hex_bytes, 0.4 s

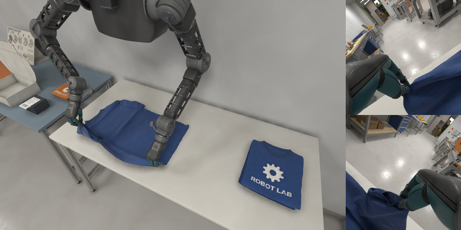R -516 762 740, 2 100 3, -29 4 -96, 0, tips 14 42 125, 22 52 126, 4 51 125, -12 47 121. L -102 850 545, -2 100 -5, 47 6 88, 0, tips 17 -40 124, 21 -53 126, 2 -46 125, -13 -47 122. Base. Camera 1745, 0 69 73, 100 0 0

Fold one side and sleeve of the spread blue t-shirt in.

86857F7796CC81191FFFF8008008008008008008008008008008008007FF91A79193A8037FFFFF800800800800800800800800800800800800800800800
